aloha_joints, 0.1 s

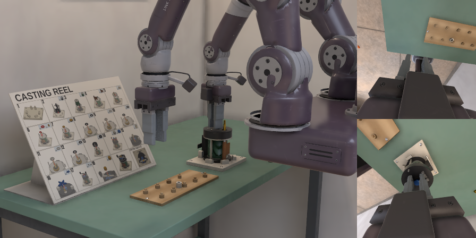R joints 7 32 25 90 0 33 -76, 469 -242 977, -1 0 -100, 93 -37 -1, 18. L joints 0 8 31 112 0 29 0, 369 190 1033, 0 0 -100, -1 -100 0, 32. Torso joints 795. Base. Camera -401 1183 1348, 57 -80 -21, -81 -58 1
[0.001, 0.131, 0.548, 1.959, -0.007, 0.505, -0.002, 0.34, 0.129, 0.566, 0.430, 1.573, 0.004, 0.584, -1.329, 0.19, 0.795, 0.000, 0.000, 0.000]

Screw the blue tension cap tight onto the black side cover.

[0.001, 0.132, 0.548, 1.959, -0.006, 0.505, -0.002, 0.34, 0.129, 0.566, 0.430, 1.571, 0.001, 0.583, -1.218, 0.13, 0.795, 0.000, 0.000, 0.000]
